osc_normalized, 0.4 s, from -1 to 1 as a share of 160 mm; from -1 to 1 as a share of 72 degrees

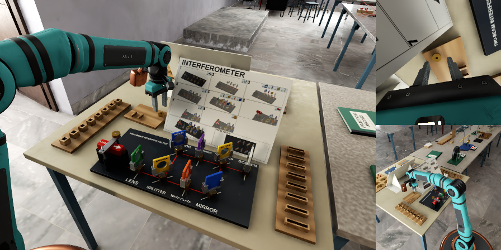R 770 100 68, 0 0 -100, -100 3 0, 43. Base. Camera 200 -468 580, 64 47 -61, 61 -79 3

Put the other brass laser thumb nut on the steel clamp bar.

[0.002, 0.001, -0.050, 0.000, 0.000, 0.004, 0.22, 0.000, 0.000, 0.000]
